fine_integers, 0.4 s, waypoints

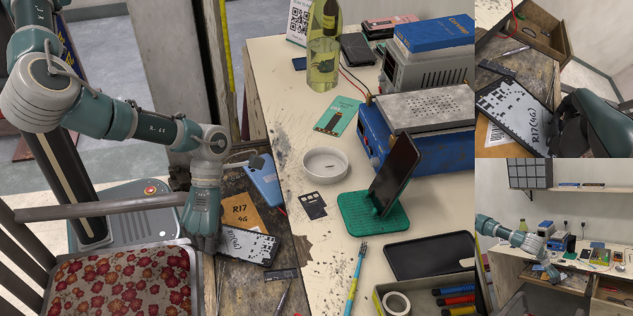R 238 -580 5, 3 -3 -100, -55 -83 1, 0, tips 17 38 106, 19 53 108, 6 44 69, -10 41 60, -21 40 55. Camera 164 -1154 772, 18 71 -68, 94 -32 -9
23834,-57991,472,29842,-8973,534,0,1731,3838,10591,1906,5252,10757,603,4411,6881,-954,4108,6049,-2119,4036,5506

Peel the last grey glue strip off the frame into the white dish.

23807,-58104,2525,29986,-9014,454,0,1730,3977,10517,1948,5141,10711,595,4416,6876,-960,4121,6016,-2089,4035,5508
